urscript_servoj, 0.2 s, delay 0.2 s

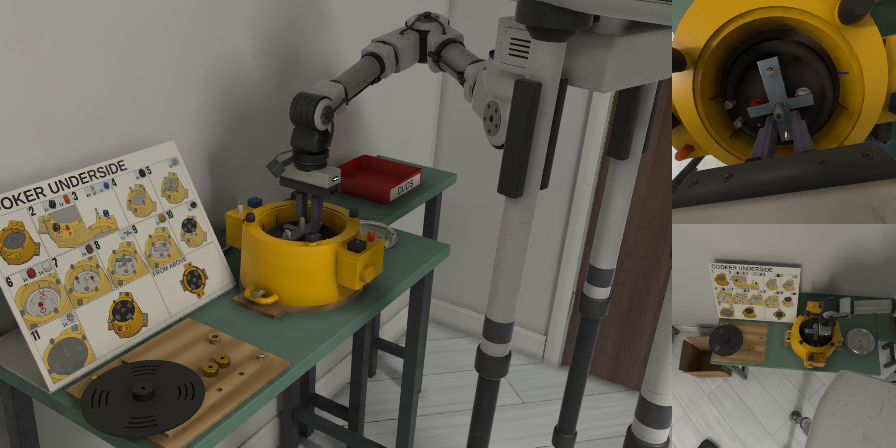R joints 25 103 -100 130 -86 74 -2, 528 228 876, 0 0 -100, 96 27 0, 21. Torso joints 642. Base. Camera -462 1044 1447, 68 -61 -41, -65 -76 4
servoj([0.4373, 1.7960, -1.7504, 2.2690, -1.5073, 1.2895, -0.0375])
rq_move(207)
set_torso([0.642])
set_base([0.000, 0.000, 0.0000])

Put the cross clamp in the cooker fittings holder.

servoj([0.4550, 1.8426, -1.6550, 2.2678, -1.4098, 1.3331, -0.0576])
rq_move(255)
set_base([0.000, 0.000, -0.0001])
